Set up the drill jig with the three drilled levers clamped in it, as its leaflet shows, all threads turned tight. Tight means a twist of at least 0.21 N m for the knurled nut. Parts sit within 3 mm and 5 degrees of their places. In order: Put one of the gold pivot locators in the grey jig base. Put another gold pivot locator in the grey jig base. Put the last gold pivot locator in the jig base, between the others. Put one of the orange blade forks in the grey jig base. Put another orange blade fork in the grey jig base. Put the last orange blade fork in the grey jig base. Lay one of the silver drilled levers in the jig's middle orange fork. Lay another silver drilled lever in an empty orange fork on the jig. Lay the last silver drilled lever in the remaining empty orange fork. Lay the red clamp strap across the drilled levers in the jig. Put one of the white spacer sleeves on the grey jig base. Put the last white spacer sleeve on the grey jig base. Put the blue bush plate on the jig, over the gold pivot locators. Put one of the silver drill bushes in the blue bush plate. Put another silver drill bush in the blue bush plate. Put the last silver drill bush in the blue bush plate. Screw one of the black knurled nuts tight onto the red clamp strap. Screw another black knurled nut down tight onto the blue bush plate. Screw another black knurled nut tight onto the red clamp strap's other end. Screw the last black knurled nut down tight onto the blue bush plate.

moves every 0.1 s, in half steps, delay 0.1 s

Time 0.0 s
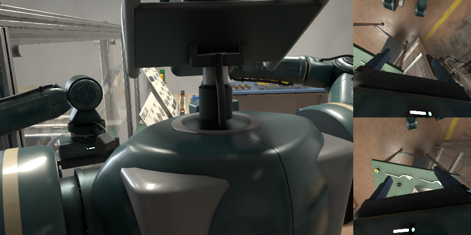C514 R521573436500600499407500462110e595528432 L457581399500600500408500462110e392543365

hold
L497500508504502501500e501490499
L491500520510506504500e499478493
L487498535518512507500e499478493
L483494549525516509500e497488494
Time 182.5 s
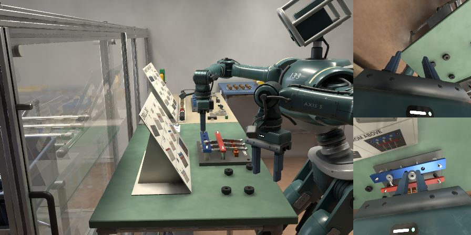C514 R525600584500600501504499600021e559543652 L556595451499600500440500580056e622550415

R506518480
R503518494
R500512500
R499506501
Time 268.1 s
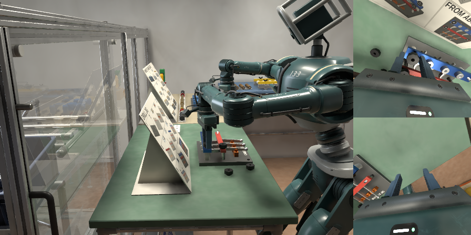C514 R560595651501600500544500590057e626550685 L527607554500600501473500596039e543556479

L500500500499380501500e500500500
L500500500500378500500
L500500500500378500500
L500500500500378500500
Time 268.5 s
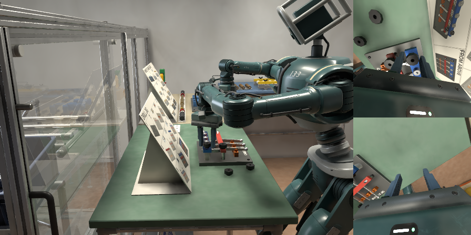C514 R560595651501600500544500590057e626550685 L527607554500600500409500541039e543556480

L500500500500378500500
L500500500497378500500e500502503
L500500500497380500500
L500500500499380501500
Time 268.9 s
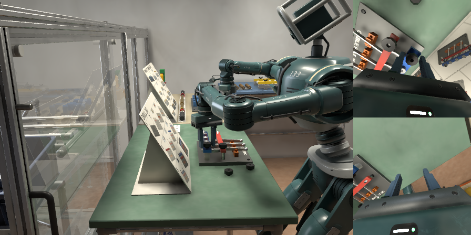C514 R560595651500600500544500590057e626550685 L527607554500600500411500455039e543558480

L500502500501378501500
L501500499500378500500e501508499
L501500499500378500500
L500500500499380501500
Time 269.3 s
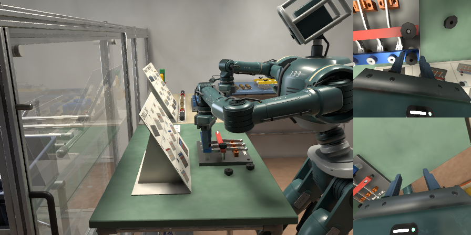C514 R560595651501600500544500590057e626550685 L527607553501600500477500403039e543560480

L500500500499380501500e500504503
L499500501499378501500
L500500500500378500500
L500500500500380500500
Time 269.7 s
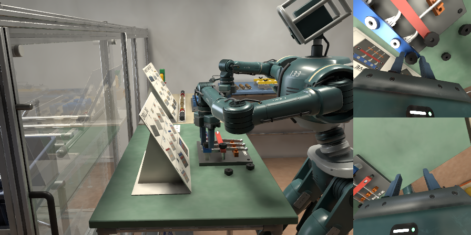C514 R560595651501600500544500590057e626550684 L527607554501600499560499420039e543561480

L500500500500396500500
L500502500499420501500
L500500500499452501500e500500500
hold
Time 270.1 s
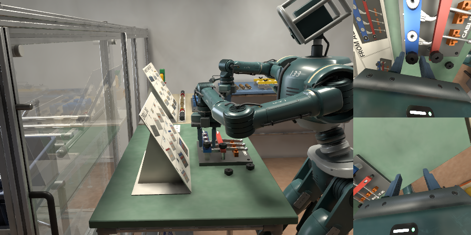C514 R560595651501600500544500590057e626550684 L527607554501600500598499482039e544564481

hold
L500500500500500500500
hold
L500500500500500500460
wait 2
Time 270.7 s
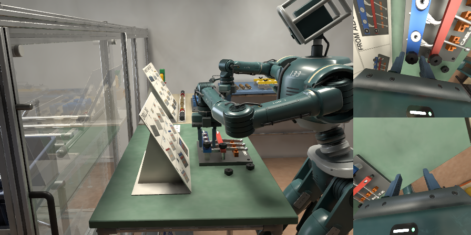C514 R560595651500600500544500590057e626550684 L527607554501600500600499490039e544564481

hold
L501500499500502500500
L501500499500526500500
L503500500501556499500
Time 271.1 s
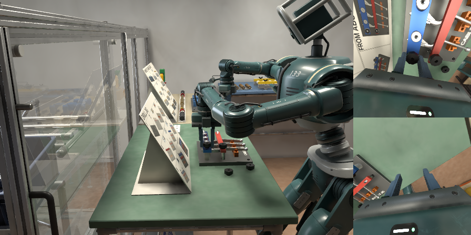C514 R560595651501600500544500590057e626550685 L527607554500600500600500490030e544564481

L503500500501586499500
L503500500501608499500
L503500500501620499500e499488496
L504500499500624497500
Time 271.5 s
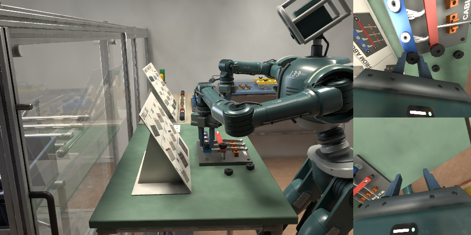C514 R560595651501600500544500590057e626550685 L526607554500600500579500439030e544563481

L504500499500624497500
L506500497500622497500
L506500497500622497500e499486496
L506500497500624497500
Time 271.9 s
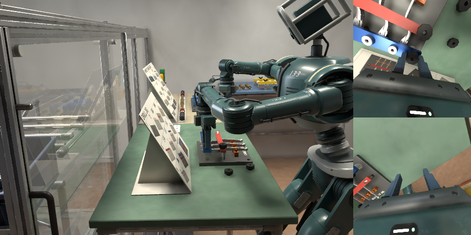C514 R560595651501600500544500590057e626550684 L526608554500600500504500400030e543561481

L506500494499624496500
L506500494499624496500
L506500494499622496500
L504500493499622496500e500490494
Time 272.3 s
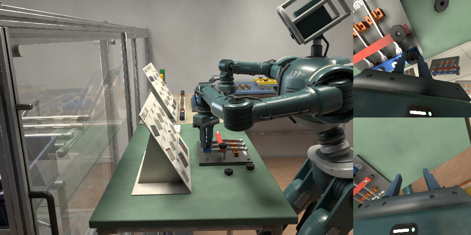C514 R560595651501600500545500590057e626550685 L526608554499600500426500433030e543559480

L504500493499624496500e499486499
L503500492499624496500
L502500493499622496500
L502500493497622497500
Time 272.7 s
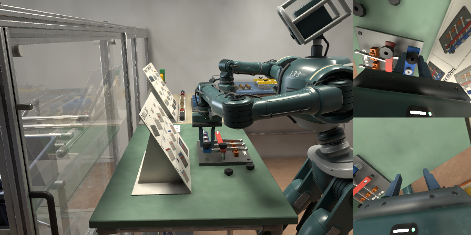C514 R560595651501600500544500590057e626550685 L527608555500600501401499515030e543557480

L502500493497622497500
L499500493499622499500e500492497
L499500493499622499500
L499500493499622499500
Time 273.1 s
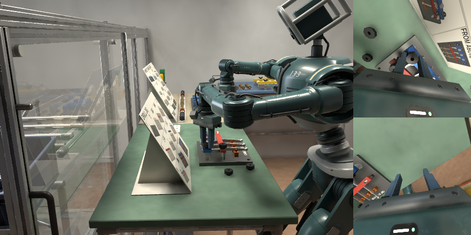C514 R560595651500600500544500590057e626550684 L527608554500600501448499585030e543557480

L499500496499622499500
L499500496499622499500e499488501
L499500496499622499500
L497500497500622500500
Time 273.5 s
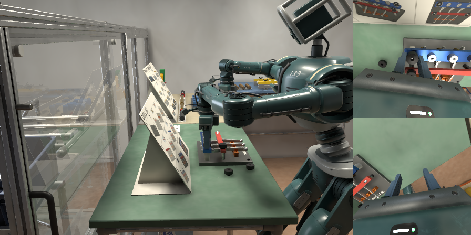C514 R560595651501600500544500590057e626550684 L527608554500600500532500595030e543555480

L499500499500606500500
L499500499501582499500
L499500499501548499500
hold
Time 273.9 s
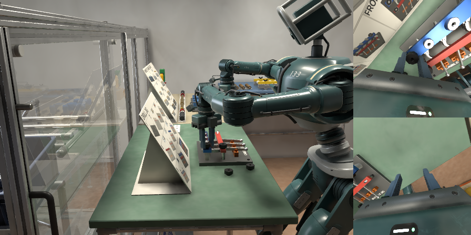C514 R560595651500600500544500590057e626551684 L527608554500600500588500547030e543555480

L500500500500504500500
hold
L500500500501500499510
L500500500500500500509
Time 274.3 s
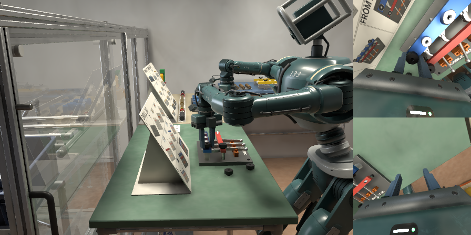C514 R560595651500600500544500590057e626550685 L527608554500600500592500540030e543555480

hold
hold
L500500500500498500500
L500500500500474500500
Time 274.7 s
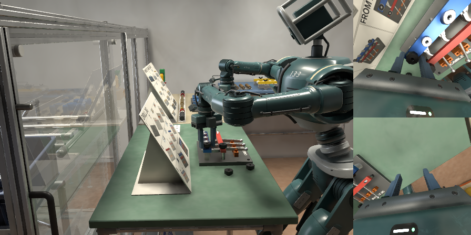C514 R560595651501600500544500590057e626550685 L527608554500600500592500540039e543555480

L500500500500444500500e500498500
L500500500500414500500
L500500500500394500500
L500500500500384500500e500502500
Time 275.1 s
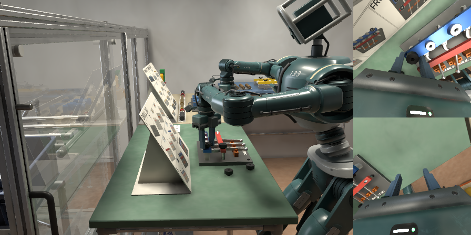C514 R560595651500600500544500590057e626550685 L527608554500600500572500569039e543555480

L500500500500380500500
L500500500500380500500
L500500500500380500500
L500500500499380501500e500500500
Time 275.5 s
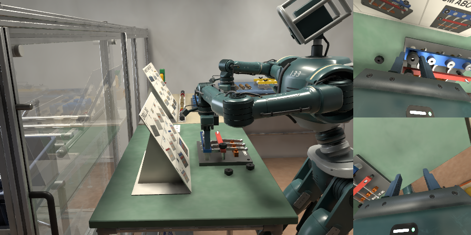C514 R560595651501600500544500590057e626550684 L527608554500600501495499600039e543556479

L500500500499380501500
L500500500500380500500
L500502500500380500500
L500500500500380500500e500500500
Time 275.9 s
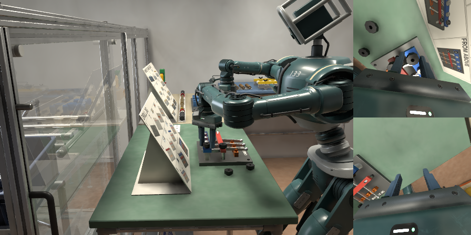C514 R560595651500600500544500590057e626550684 L527608554500600500421500561039e543557479

L500500500500380500500
L500500500499380501500
L500500500499380501500
L500500500500380500500
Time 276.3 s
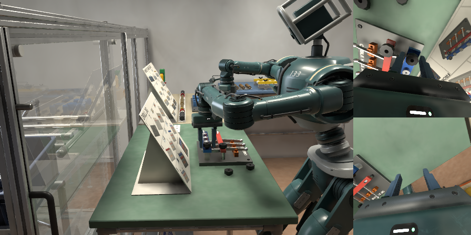C514 R560595651500600500544500590057e626550685 L527608554499600500402500479039e543558480

L500500500500380500500
L500500500500380500500e500504503
L500500500500380500500
L500500497500380500500
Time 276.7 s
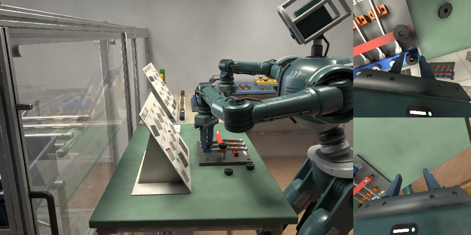C514 R560595651501600500544500590057e626550685 L527608554500600499453499412039e543560480

L500500497499380501500
L500500500499380501500
L501500501500380500500e501506499
L500500500501380501500
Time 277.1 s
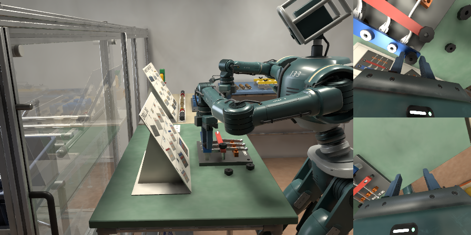C514 R560595651500600500544500590057e626550685 L527608553500600499537499407039e544562481

L500500500499380501500
L500500500500398500500
L500500500500420500500
L500500500500452500500
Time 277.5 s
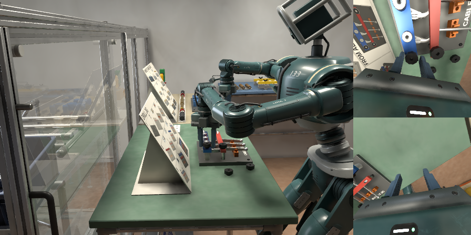C514 R560595651501600500544500590057e626550685 L527608554501600500593499464039e544564481

hold
hold
hold
L500500500500500500461
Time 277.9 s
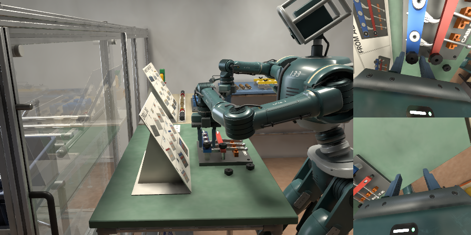C514 R560595651501600500544500590057e626550685 L527608554501600500599499485039e544565481

hold
hold
hold
L503500500500512500500
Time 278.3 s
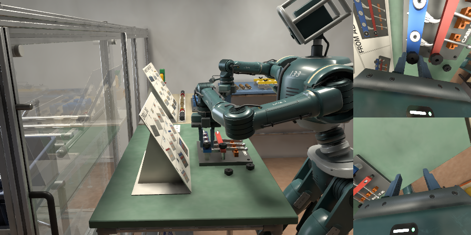C514 R560595651501600500544500590057e626550685 L527608554501600500599499485029e544565481

L503500500500538500500
L503500500500570500500e499490496
L503500500501596499500
L503500500501612499500
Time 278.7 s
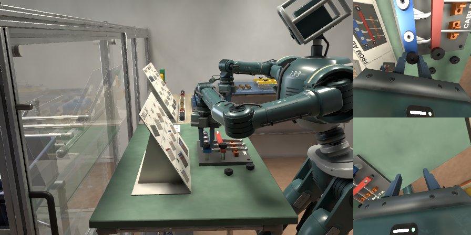C514 R560595651501600500544500590057e626550685 L526608554501600500588499453028e544564481

L503500500501618499500e499486496
L504500499501620499500
L504500499503620497500
L506500497503620497500
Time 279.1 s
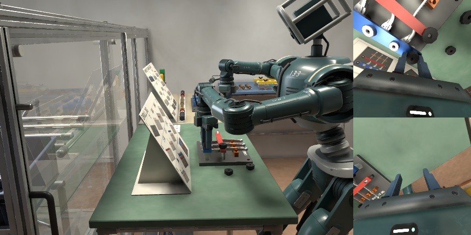C514 R560595651501600500544500590057e626550685 L526608554500600500524500403028e543562481

L506500497501620496500
L507500496501620496500e499488496
L506500494501620496500e499488496
L506500494501620496500e500492494
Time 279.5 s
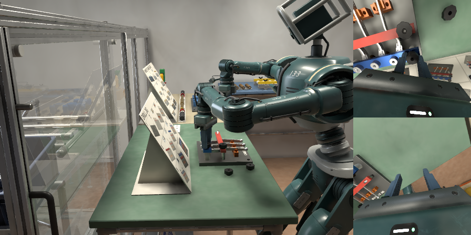C514 R560595651501600500544500590057e626550685 L526608554500600500443500418028e543560480

L506500494501620496500e500492494
L504500493501618496500
L504500493500618494500
L503500492499620496500
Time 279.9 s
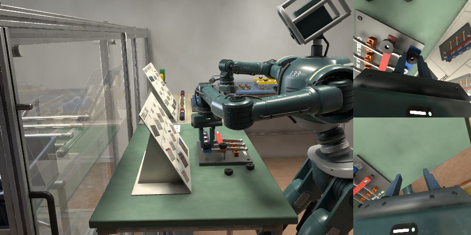C514 R560595651501600500544500590057e626550684 L527608555500600501401500489028e543558480

L503500492499620496500
L502500493499610496500
L500500492499590496500
L500500492499572496500e499490501
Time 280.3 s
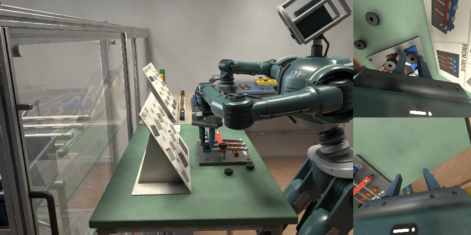C514 R560595651500600500544500590057e626550685 L527608554500600501424500565028e543558480

L499500493499564496500
L499500493497560497500
L499500493497558497500
L499500493497558497500
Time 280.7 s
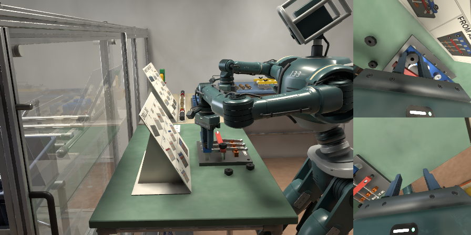C514 R560595651500600500544500590057e626550685 L527608554500600501460500592028e543557480

L497500494497560497500
L497500494499554499500
L500500500500486500500
hold
